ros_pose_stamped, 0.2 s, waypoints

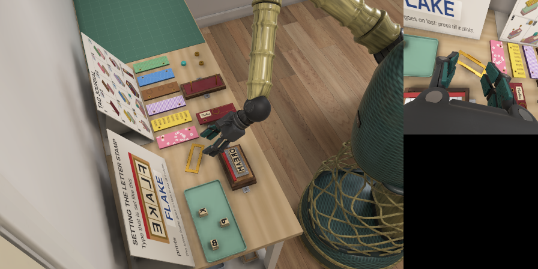R 713 110 105, 68 14 -72, 21 -98 1, 60. Camera 600 847 1203, 11 -57 -81, -99 -10 -6
pose: {position: {x: 0.7128, y: 0.1102, z: 0.1053}, orientation: {x: -0.923, y: -0.101, z: -0.371, w: 0.033}}
gripper: {position: 0.0600}

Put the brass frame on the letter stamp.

pose: {position: {x: 0.7265, y: 0.1115, z: 0.1032}, orientation: {x: -0.899, y: -0.235, z: -0.359, w: 0.091}}
